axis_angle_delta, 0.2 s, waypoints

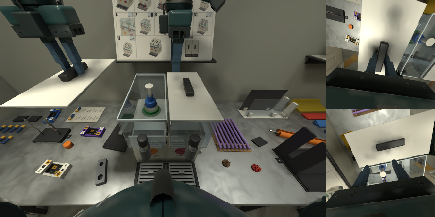R 456 -37 416, 0 0 -100, -100 0 0, 63. L 398 236 421, 0 -1 -100, 0 -100 1, 21. Base. Head 0 41. Camera 114 0 532, 75 0 -66, 0 -100 0

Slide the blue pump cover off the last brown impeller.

right position: 0.7 4.9 -0.1; rotation: 0.35 -0.94 0.02 0.3
left position: -0.3 3.4 0.0; rotation: 0.99 -0.12 -0.01 0.1; gripper: 0.0
base: 0.0 0.0 0.0
head: 0.1 -0.1
